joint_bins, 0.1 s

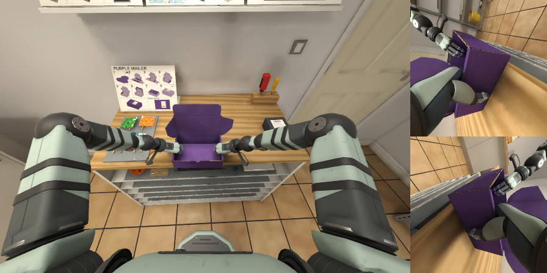R joints 105 19 23 89 -16 -5 -111, 556 -84 877, 43 2 -90, -1 100 2, 7, tips 13 29 105, 18 48 106, 3 48 106, -11 48 103. L joints 108 23 12 88 -25 -10 -112, 558 161 878, 42 0 -91, 0 100 0, 8, tips 12 -29 105, 18 -50 106, 3 -50 106, -10 -49 102. Torso joints 793. Base. Head 0 50. Camera 133 1 1522, 64 0 -77, 0 -100 0

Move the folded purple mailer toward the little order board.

128 128 128 128 128 128 128 0 128 134 126 128 124 127 128 126 128 129 126 127 128 128 128 128 128 128 128 0 129 124 126 128 132 127 128 131 127 128 130 127 128 128 128 128 128 128
